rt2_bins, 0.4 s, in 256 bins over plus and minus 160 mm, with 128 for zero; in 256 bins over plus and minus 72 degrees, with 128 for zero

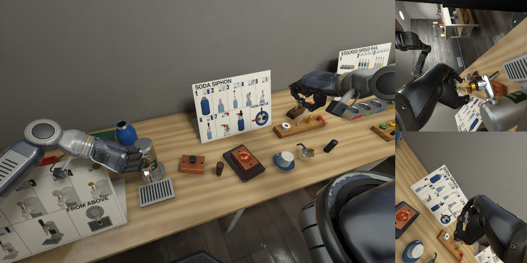R 421 -458 376, 27 -20 -94, 94 27 21, 9, tips 18 30 106, 18 62 108, 6 45 64, -10 42 58, -22 41 52. L 447 60 258, 38 -67 -64, 87 49 0, 22, tips 15 -21 125, 15 -73 125, 6 -43 75, -10 -40 66, -22 -39 60. Base. Head -17 49. Camera 107 -24 725, 63 -20 -75, -30 -95 0

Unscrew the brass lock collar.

0 128 128 128 128 128 128 241 128 128 128 128 128 128 128 128 128 128 128 128 128 128 128 128 128 109 128 128 128 197 128 128 128 128 128 128 128 128 128 128 128 128 128 128 128 128 128 128 128 128
